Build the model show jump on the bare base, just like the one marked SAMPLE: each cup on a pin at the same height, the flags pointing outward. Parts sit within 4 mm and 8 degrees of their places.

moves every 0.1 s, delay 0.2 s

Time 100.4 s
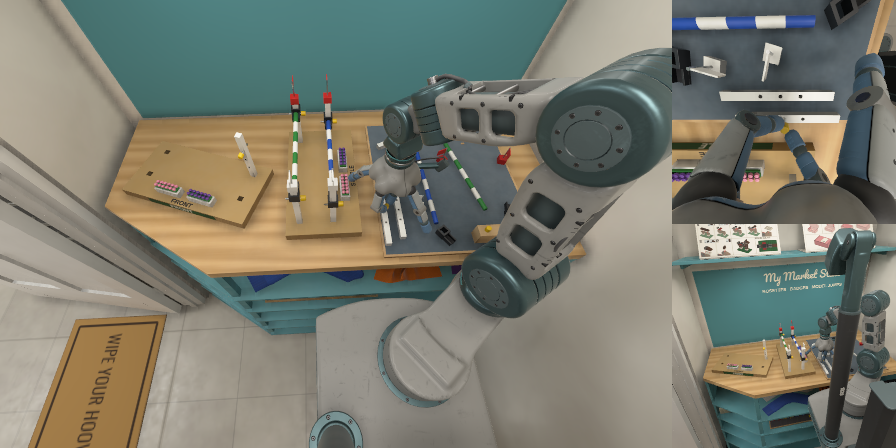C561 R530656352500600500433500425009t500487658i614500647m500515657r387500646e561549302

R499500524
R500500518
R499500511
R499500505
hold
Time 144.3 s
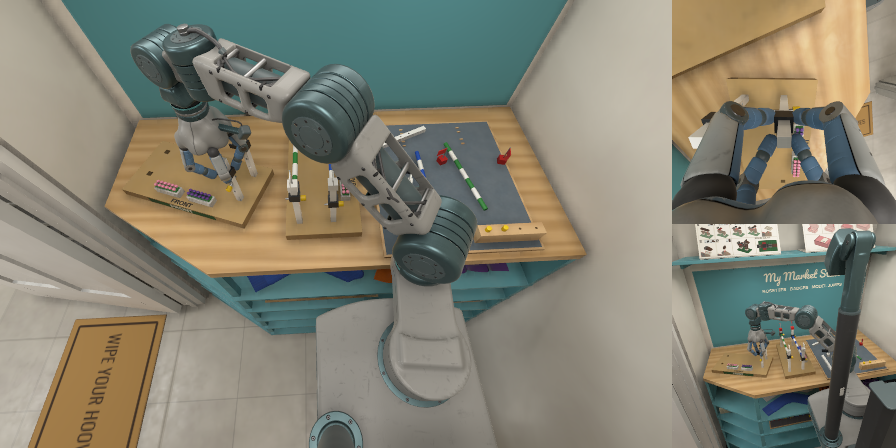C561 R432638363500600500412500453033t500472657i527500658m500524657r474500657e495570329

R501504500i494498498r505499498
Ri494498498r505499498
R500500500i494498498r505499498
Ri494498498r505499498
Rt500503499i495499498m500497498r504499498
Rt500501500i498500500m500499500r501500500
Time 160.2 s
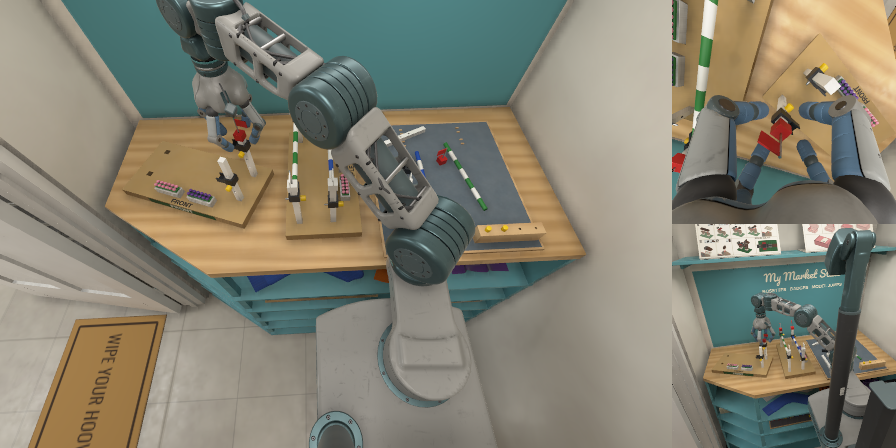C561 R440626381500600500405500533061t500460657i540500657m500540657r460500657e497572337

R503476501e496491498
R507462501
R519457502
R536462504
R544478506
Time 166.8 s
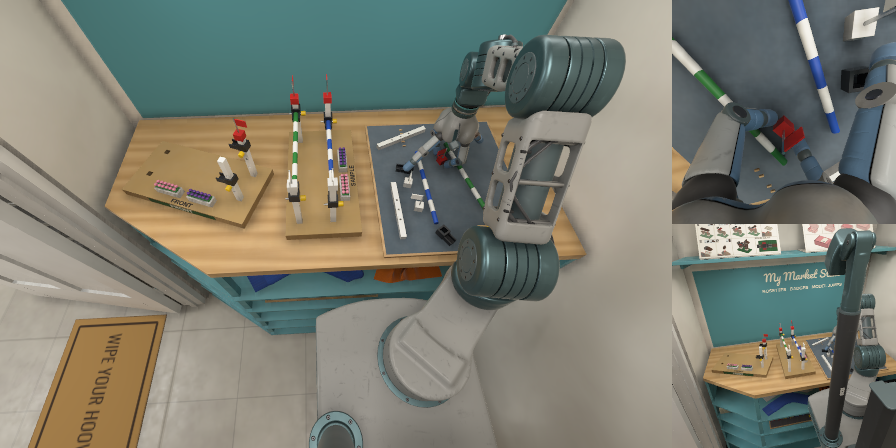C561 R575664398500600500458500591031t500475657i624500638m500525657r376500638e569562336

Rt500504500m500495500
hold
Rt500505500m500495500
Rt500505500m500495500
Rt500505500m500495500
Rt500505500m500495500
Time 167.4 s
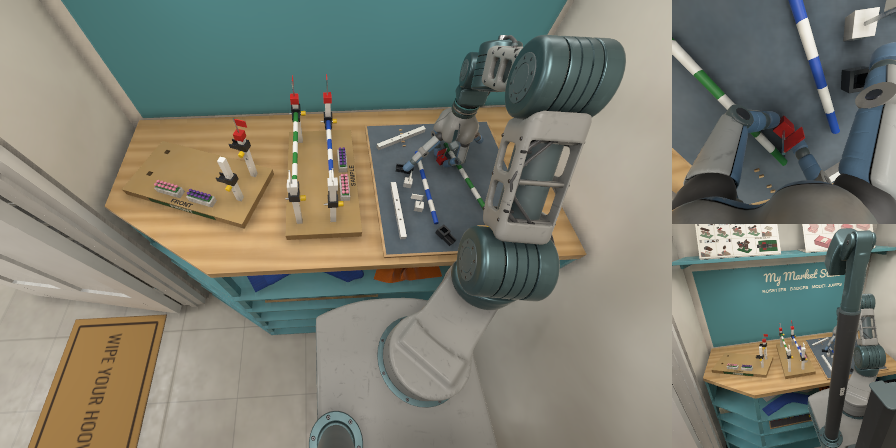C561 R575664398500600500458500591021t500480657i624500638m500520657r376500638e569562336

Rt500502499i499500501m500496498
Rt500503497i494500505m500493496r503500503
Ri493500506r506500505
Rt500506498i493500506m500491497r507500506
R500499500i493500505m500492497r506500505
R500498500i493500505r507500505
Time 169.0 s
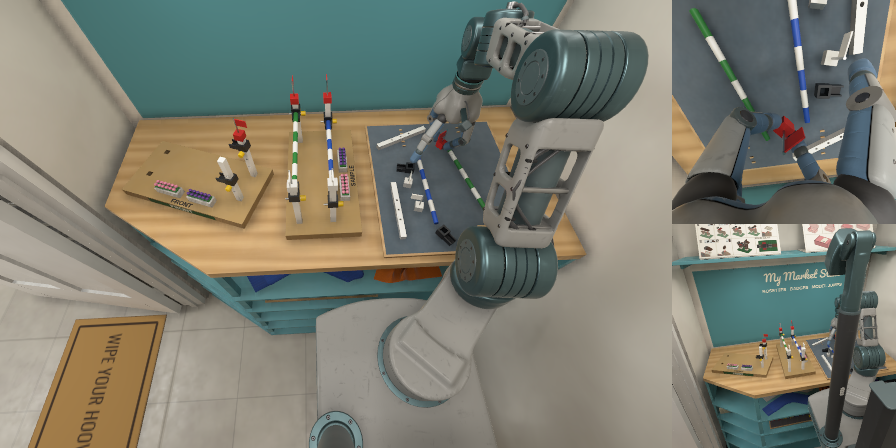C561 R567644396500600501433499574017t500482658i607500651m500518658r392500650e565556327

R463475490500456500500
R463475491499456500500
R462475491499456500500
R461475490500456500500
R458473489500462500500
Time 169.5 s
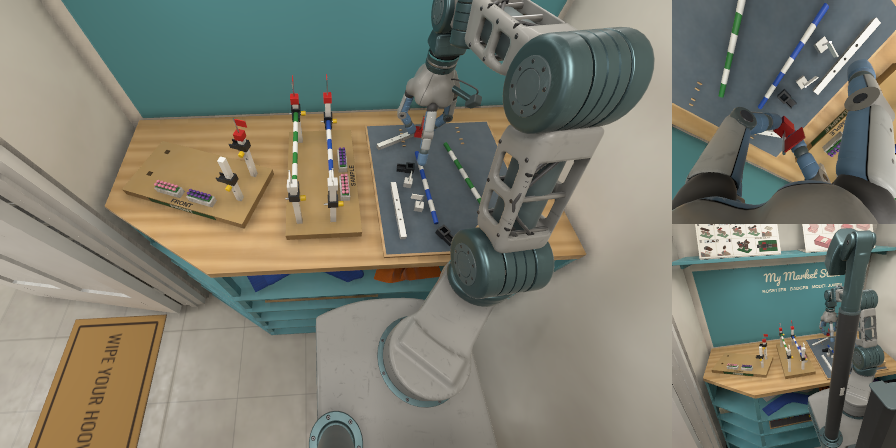C561 R545628390500600500400500494017t500482658i607500651m500518658r393500650e557552319

R452471487500471500500
R446472487500479500500
R443474485499483500500
R441479485499484500500
R439484485500485500500
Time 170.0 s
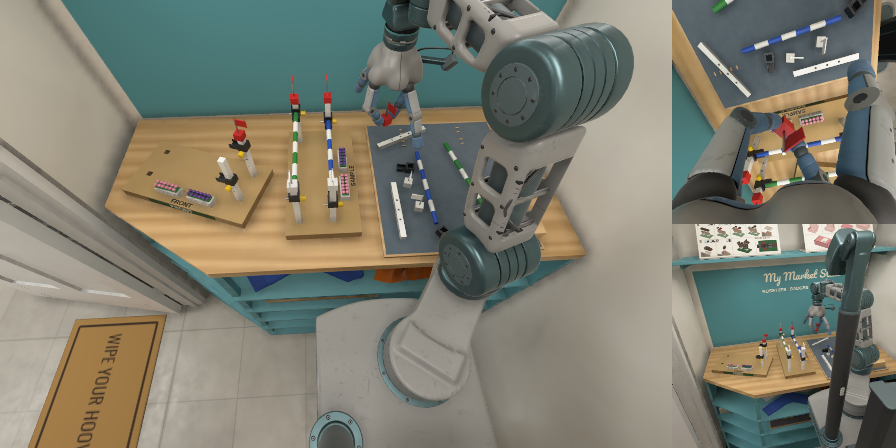C561 R520613383500600501420501441017t500482658i607500651m500518658r393500650e548550318

R438490484500485500500
R437495484500485500500
R437500484500485500500e462502506
R438505484500486500500e461504507
R438510484500487500500e462508509
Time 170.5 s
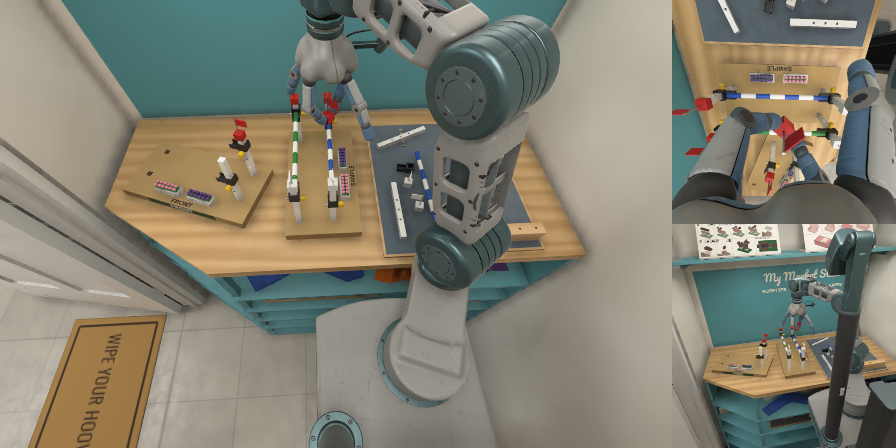C561 R487607375500600500440500420017t500482658i607500651m500518658r393500650e531551321

R439513485500488500500e461512510
R439514485500489501500e459514509
R438515484501490501500e457515506
R443514485501491501500e457514504
R451512487500493501500e461512502
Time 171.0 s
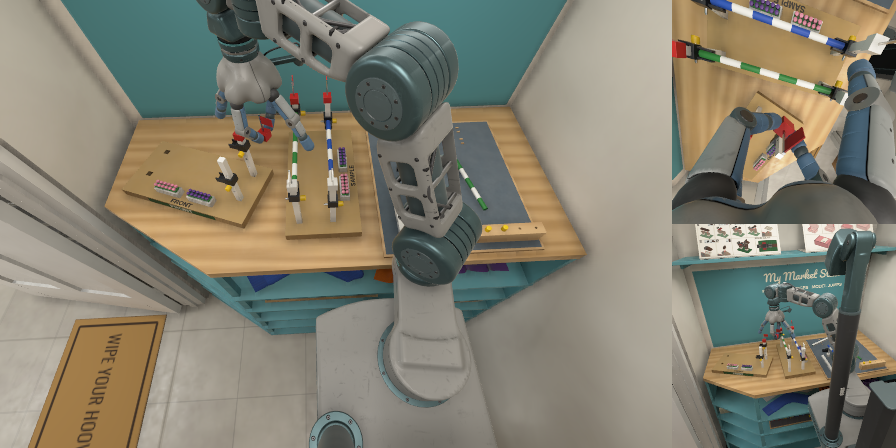C561 R457612367501600500458500409017t500482658i607500651m500518658r393500650e514556324

R464509490500495500500e470509500
R478506494500497501500e481505499
R490502498e492502499
R497500500e498500500
Re500501499
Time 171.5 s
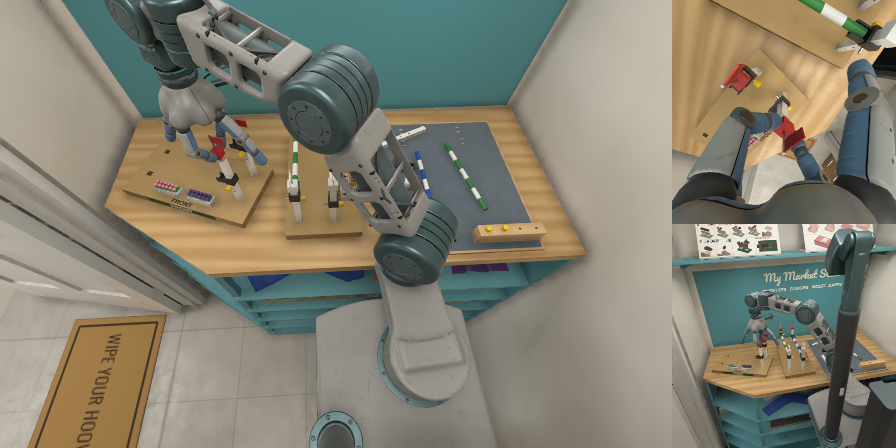C561 R433618361500600500469500405017t500482658i607500651m500518658r393500650e495562325

R501500500
hold
hold
hold
hold
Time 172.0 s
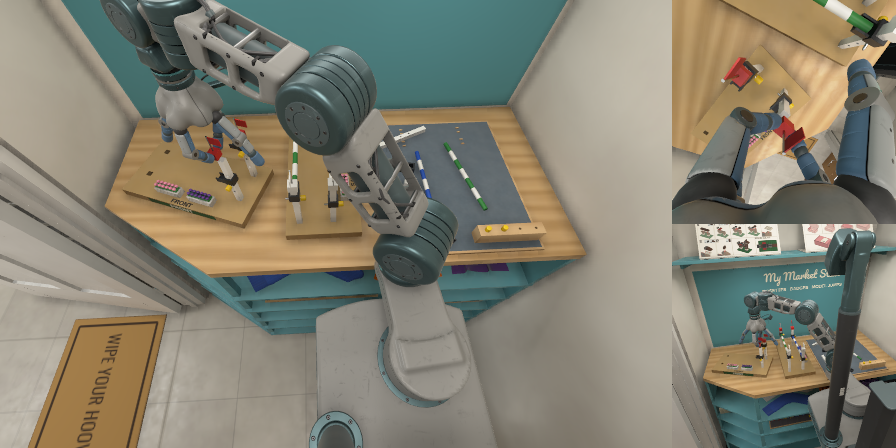C561 R433618361500600500469500405017t500482658i607500651m500518658r393500650e495562325

R501501500500499500500
R503502501
R504503502500498500500
R504503502
R504503502500499500500
R503504502
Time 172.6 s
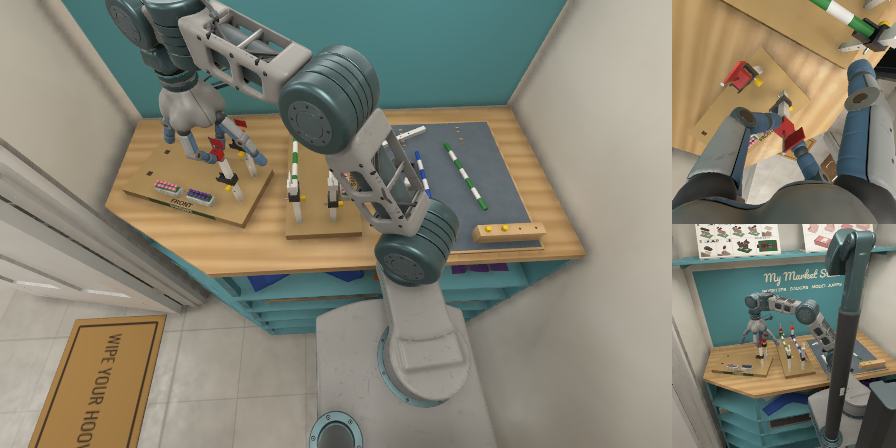C561 R434620361500600500472500404017t500482658i607500651m500518658r393500650e496562325

R502504501
R501505500
R500504499
R500504500
R500506500
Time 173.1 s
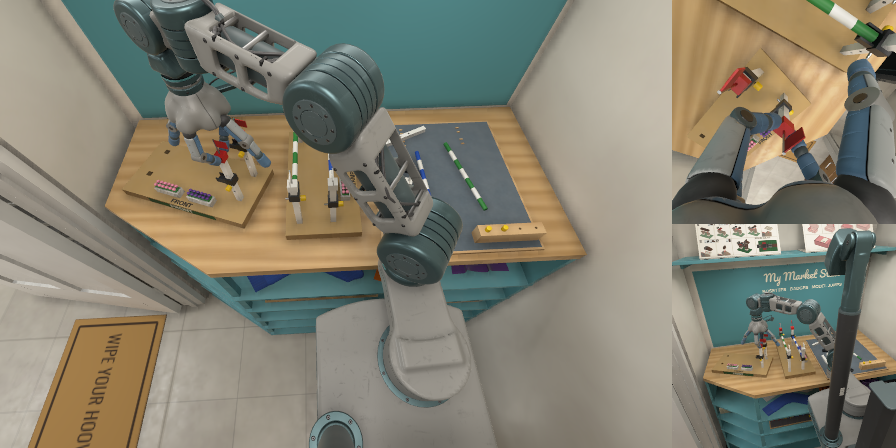C561 R435622362500600500472500404016t500482658i607500651m500518658r393500650e497562326

R500500500
hold
hold
hold
hold
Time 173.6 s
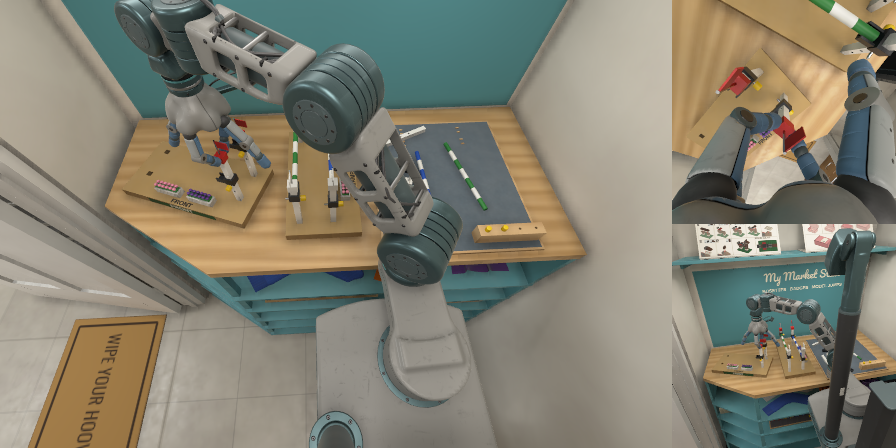C561 R435622362500600500472500404016t500482658i607500651m500518658r393500650e497562326

hold
R499494500
R498489499
R497489498
R497493498e494497497
R498497499e495497497
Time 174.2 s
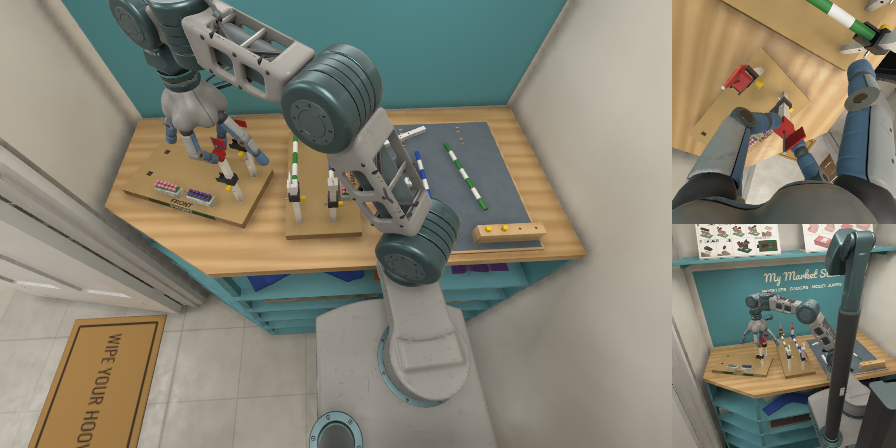C561 R434619361500600500472500404016t500482658i607500651m500518658r393500650e496562325

R499499499e498499499
Re499500500
hold
hold
hold
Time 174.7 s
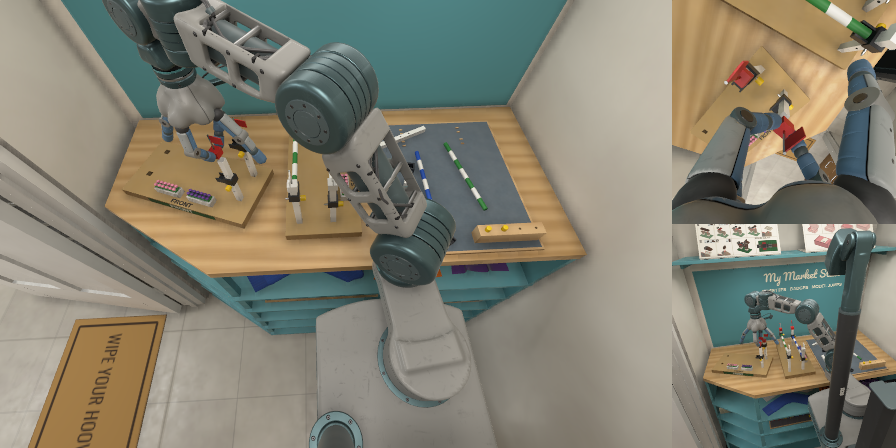C561 R434618361500600500472500404016t500482658i607500651m500518658r393500650e495561325

hold
R501501500
R502503501
R503504502
R503505502
R502505501
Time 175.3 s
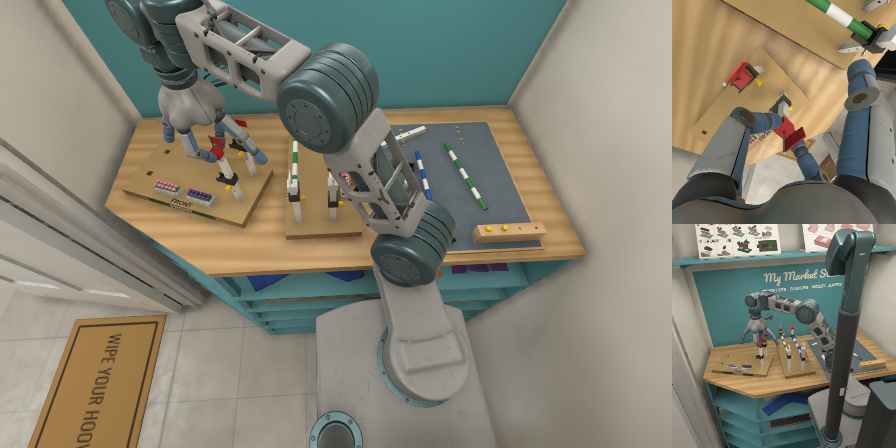C561 R434619362500600500472500404016t500482658i607500651m500518658r393500650e496561325

R502504500
R501504500
R500504500
R500505500
R500505500
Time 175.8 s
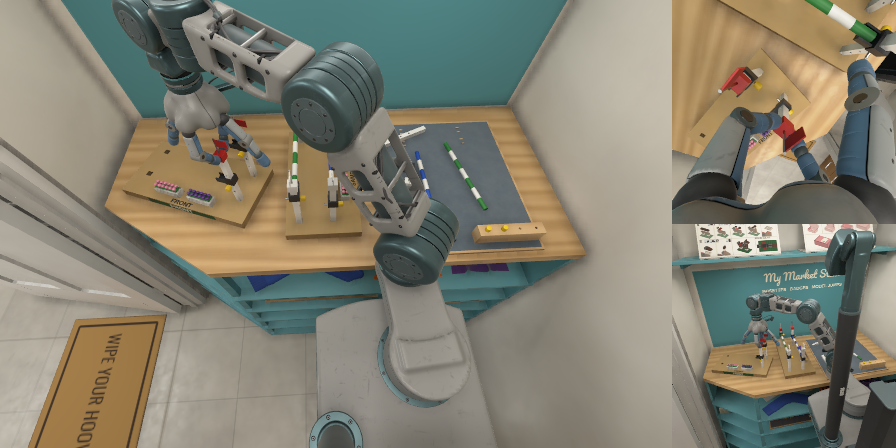C561 R435621362500600500472500404016t500482658i607500651m500518658r393500650e497561325

R500505500
R500505500
R500505500
R501504500
R501503500
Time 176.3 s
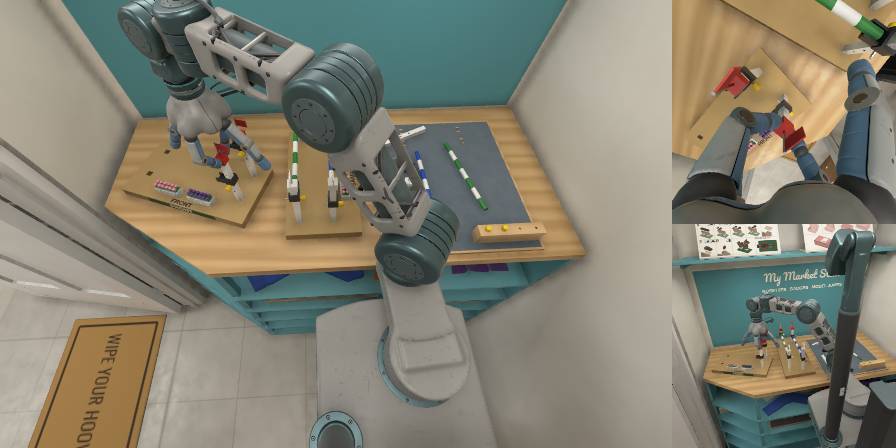C561 R435624362500600500472500404016t500482658i607500651m500518658r393500650e497561325

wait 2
Rt500504498m500493497
Rt500502499m500497499
Rt500499500m500501500
Rt500497500m500503500
Rt500495500m500505500
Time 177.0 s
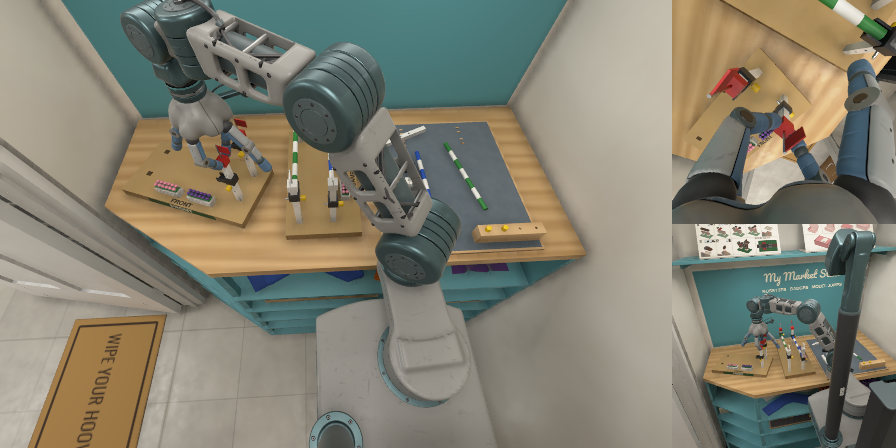C561 R435625362500600500472500404017t500482658i607500651m500518658r393500650e498561325

Rt500491499i507500495m500509499r493500496
Rt500494499i512500492m500507499r488500492
Rt500497500i513500490m500504500r487500491
R500499500i511500492m500501500r490500492
R500493500i506500494r494500494
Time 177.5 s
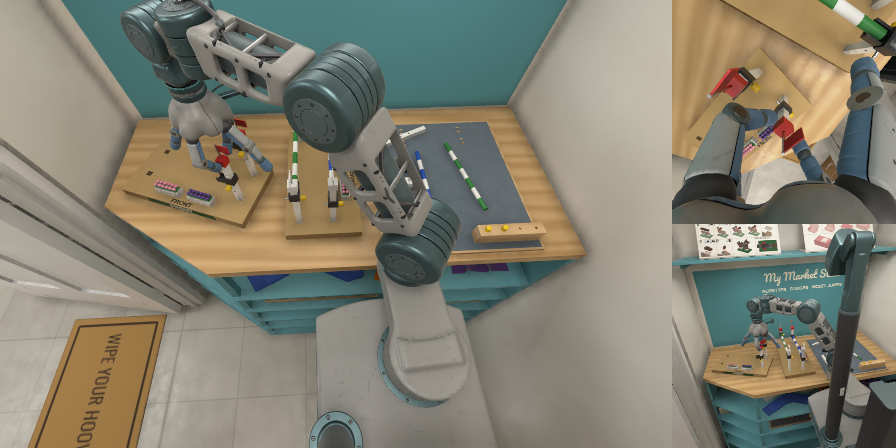C561 R435625362500600500472500404034t500473657i615500646m500527658r385500646e497561325

R500484500
R502468501i502500498r498500498
R505454501
R519452501i501500499r499500499
R536459501500501500500
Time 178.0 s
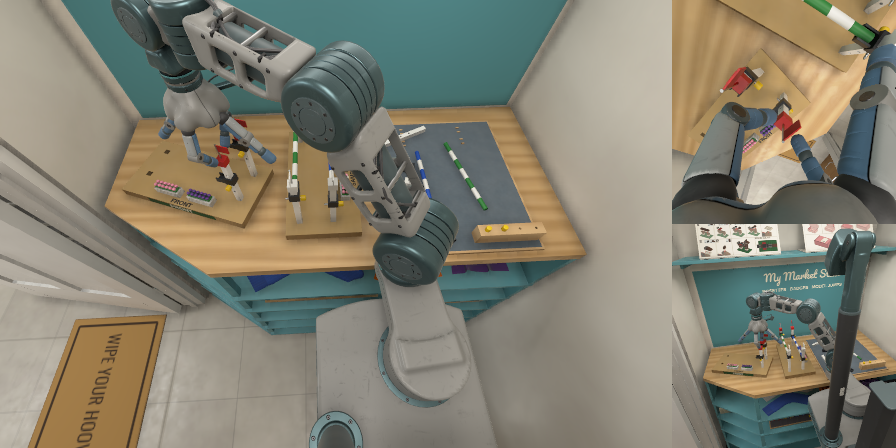C561 R436615362500600500472500404034t500474658i623500639m500527658r377500639e497560325

R553477500500504500500i501500499
R562497497500508500500
R565509495499515499500
R564513495499521499500
R563515494499524500500e557492483
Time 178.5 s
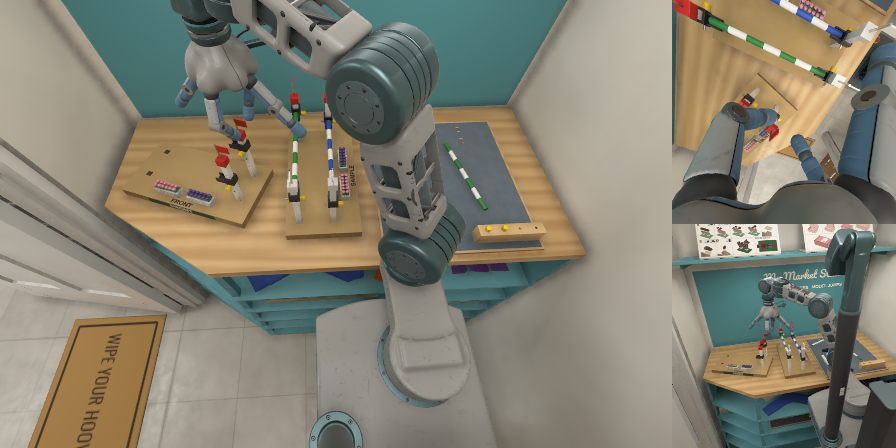C561 R459603362499600501464500407034t500474658i624500638m500527658r376500638e520551319

R563515492500524500500e556494481
R564515492500524500500
R562516493499524499500
R561517493499525499500
R563516493500525500500
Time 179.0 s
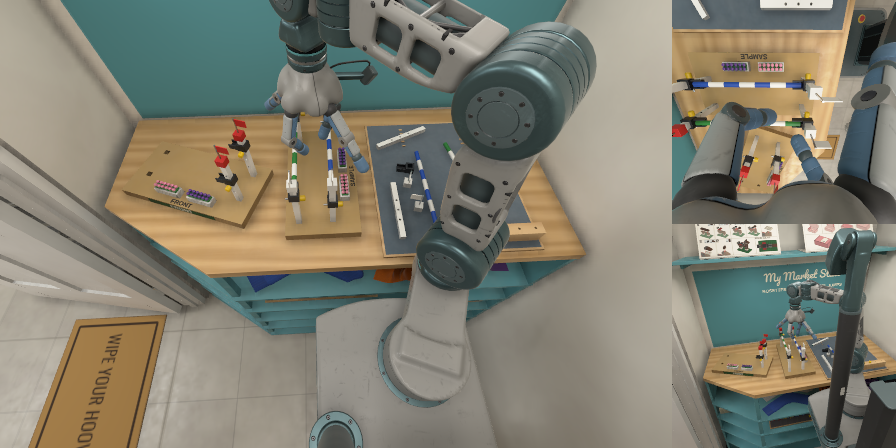C561 R493611358499600501427500432034t500474658i624500638m500527658r376500638e548548307

R563516493500524500500
R562516493499524499500
R562516493499524499500
R563516493500524500500
R563516493500525500500
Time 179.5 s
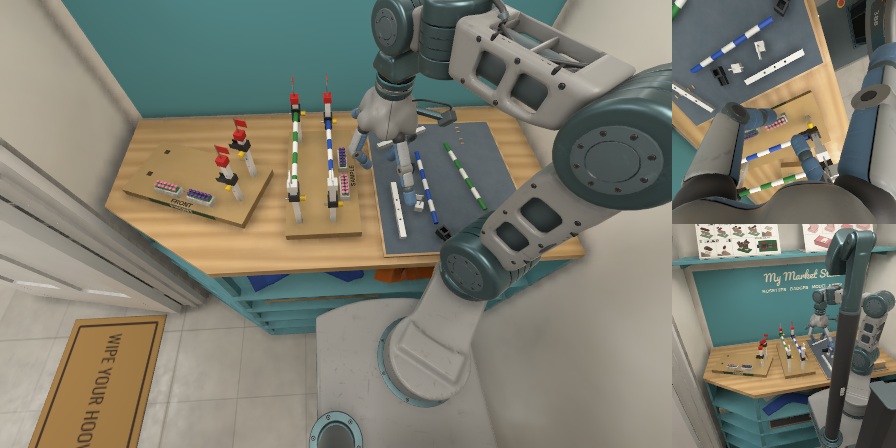C561 R527620354500600500404500471034t500474658i624500638m500527658r376500638e566548291

R562516493500525499500
R562517493500524499500
R562517492500524499500
R561519489500524499500e507499490
R559521486500524499500
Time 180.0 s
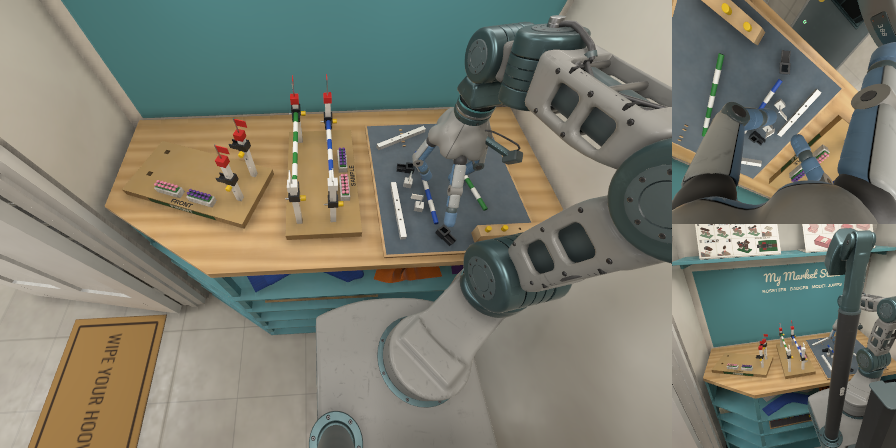C561 R558628351499600500401499512034t500474658i624500638m500527658r376500638e571548281

R556525482500525499500
R552529478500524499500
R543528478500520499500
R534525479500515499500
R521518486500509499500e508500499
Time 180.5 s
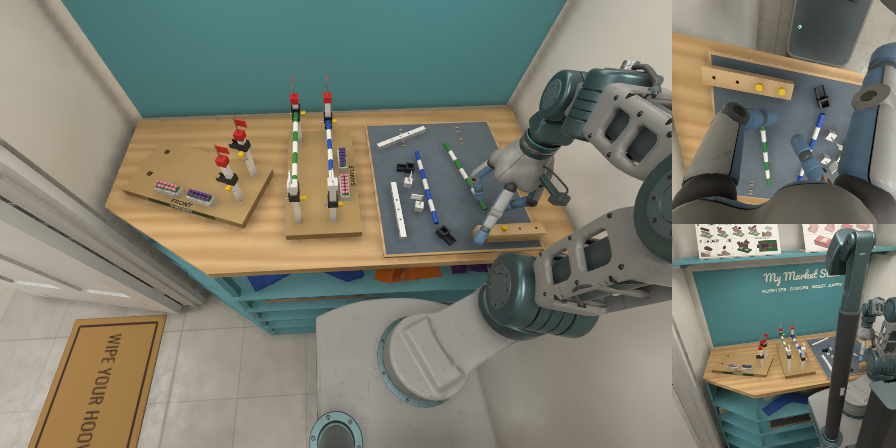C561 R591643341500600500418500558034t500474658i624500638m500527658r376500638e574548277

R510511493
R504504497
R501501500
hold
hold
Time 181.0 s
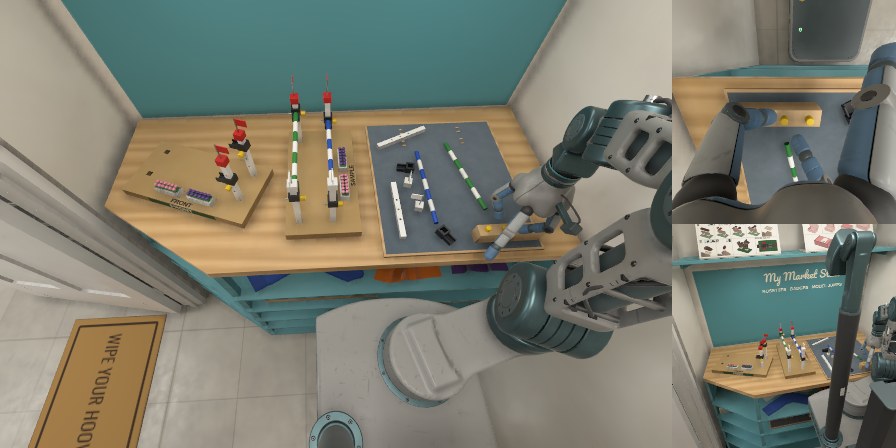C561 R599649336500600500425500567034t500474658i624500638m500527658r376500638e577548278

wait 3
Rt500506500m500494500
hold
hold
Rt500504499i499500500m500494498r501500501
R500503500t500501500i500500499m500499500r500500499
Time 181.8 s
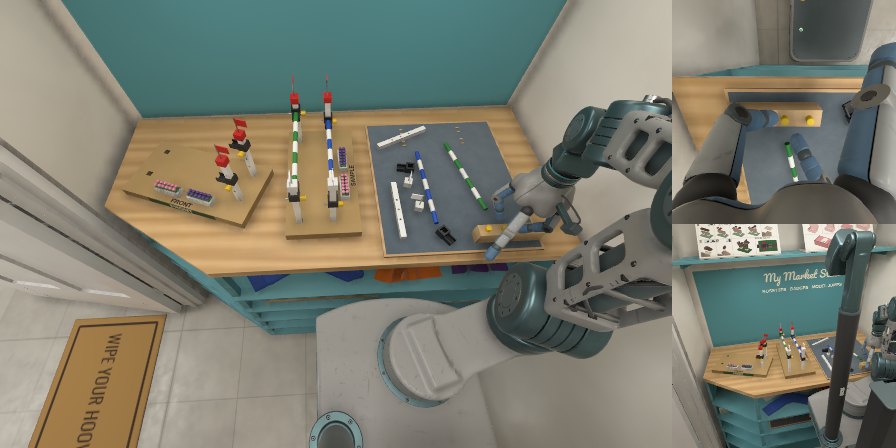C561 R599649336500600500425500567025t500479658i624500638m500522658r376500638e577548278

R499509500i500500499r500500499
R499514500t500499500i501500499r499500499
R500512500i499500501
R500508500i501500500r500500501
Ri500500501
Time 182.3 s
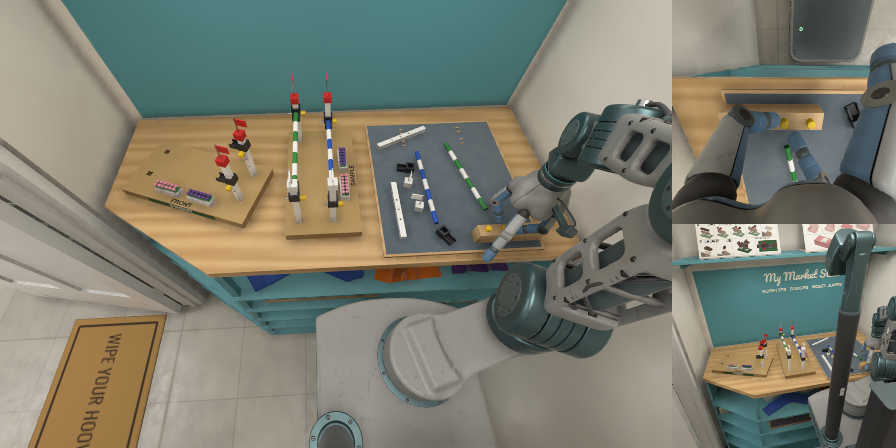C561 R599653336500600500425500567021t500480658i624500638m500520658r376500638e577548280

hold
hold
Rt500503500m500496500
Rt500505500m500495500
Rm500494500
Rt500505500m500494500
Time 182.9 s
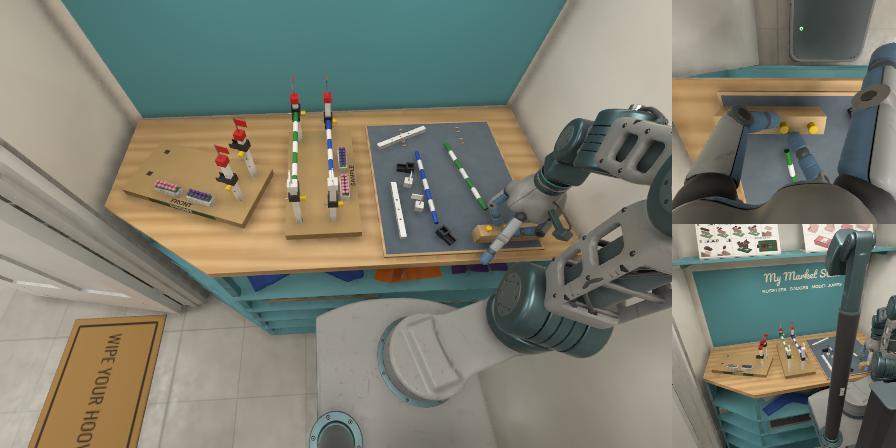C561 R599655336500600500425500567019t500481657i624500638m500519658r376500638e578548281

Rt500505500m500494500
Rt500505500m500494500
Rt500502498m500496497
Ri498500502m500495497r502500502
Ri496500503r504500503
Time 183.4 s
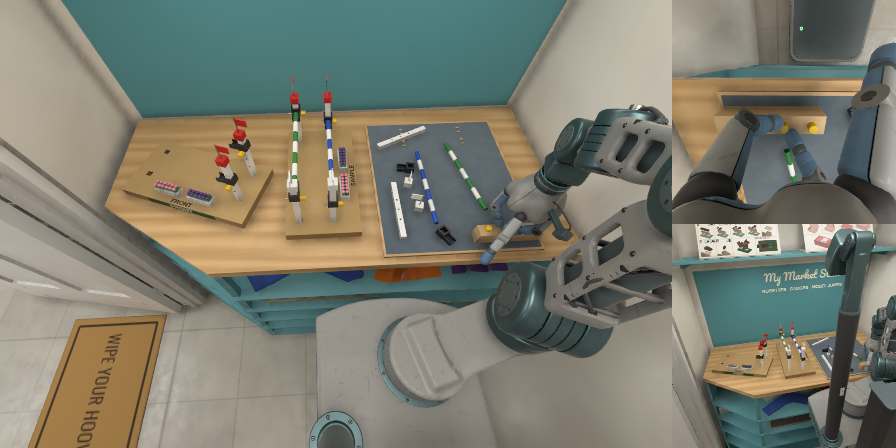C561 R599655336500600500425500567009t500486658i624500638m500514659r376500638e578548281

Rt500502499i496500504m500496498r504500504
Ri496500503r504500503
R500498500i495500504r505500504
R500496500
R500491500i496500503r504500503
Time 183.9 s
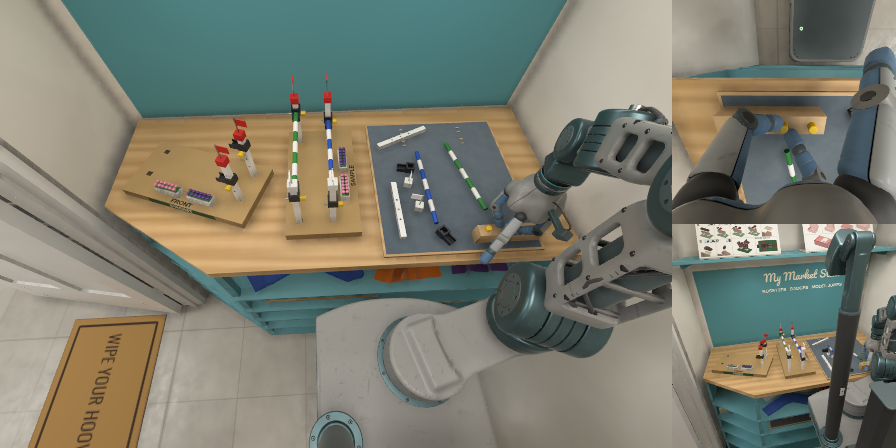C561 R599655336500600500425500567009t500485657i619500642m500513658r381500642e578548281

R500485500
R500480501
R500478501
R495481507
R488486515
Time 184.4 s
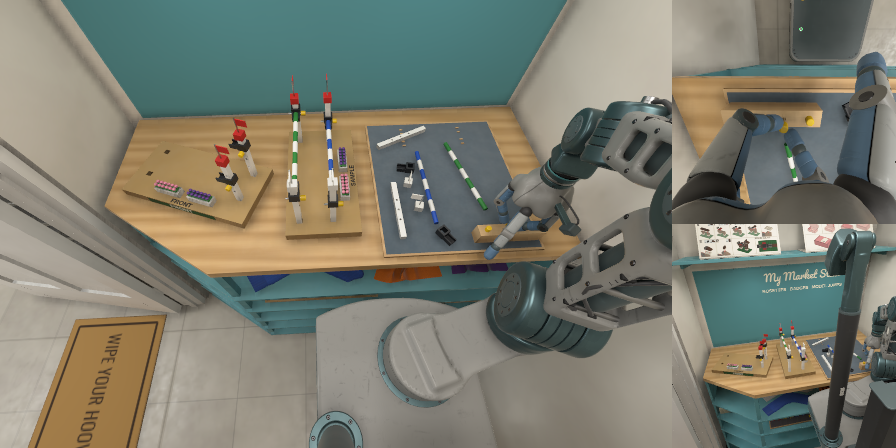C561 R599647336501600500425500567009t500485657i615500646m500513658r385500646e576548276

R478493529500497501500
R469499540500494501500
R464503547500493500500
R461505550500492500500
R461505550501492500500
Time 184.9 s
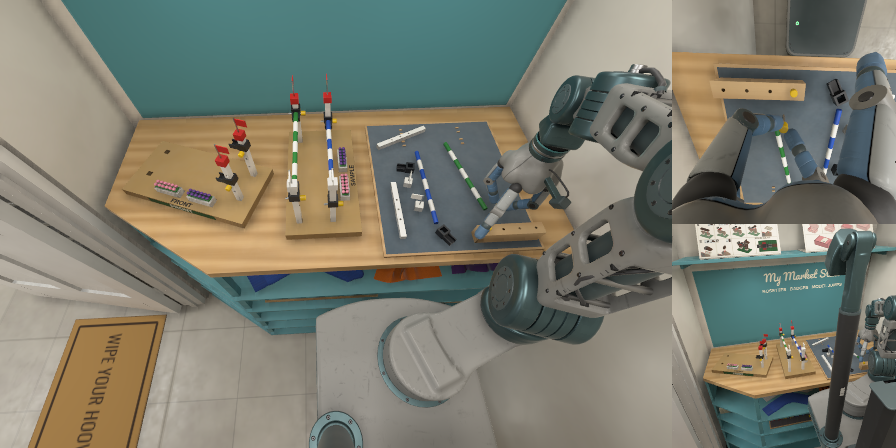C561 R588643350500600500422500562009t500485657i615500646m500513658r385500646e574548288

R461506550501492500500
R461506550501491500500
R461506551501491500500
R461505551501492500500
R461505550501492500500
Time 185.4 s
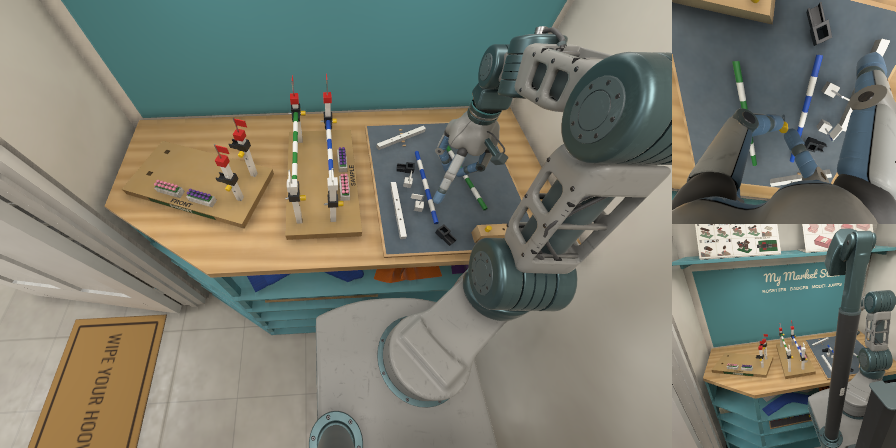C561 R569645374500600500414500551009t500485657i615500646m500513658r385500646e569550309

R461505550501492500500
R462505550501492500500
R466505545501493500500
R471505538501494500500
R480503526501496500500
